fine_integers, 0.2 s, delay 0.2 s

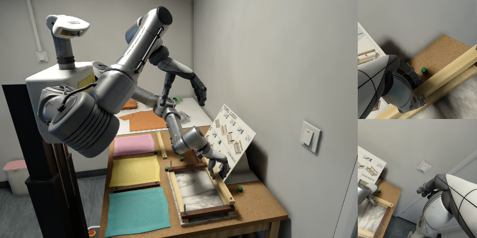R 499 -260 515, 0 0 -100, 100 0 0, 104, tips 9 -10 133, 25 112 135, 7 113 135, -11 113 131. L 664 -79 83, 0 -2 -100, -99 -12 0, 19, tips 16 -34 134, 25 -69 135, 7 -69 135, -11 -69 131. Base. Camera 465 -1010 771, 3 92 -39, 100 -4 -2
49897,-25994,51492,-22182,-22203,6,10370,876,-995,13308,2491,11223,13493,654,11267,13535,-1140,11307,13135,66448,-7908,8322,23358,-20802,153,1897,1582,-3391,13411,2495,-6916,13466,693,-6901,13510,-1089,-6877,13125,0,0,0

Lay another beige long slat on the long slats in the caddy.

49897,-26031,51491,-22179,-22197,10,10370,877,-993,13308,2491,11221,13493,655,11266,13535,-1140,11305,13136,66506,-7949,6911,23355,-20802,170,399,1179,-4822,12908,2395,-6115,13266,647,-6346,13310,-1089,-6647,12995,0,0,0
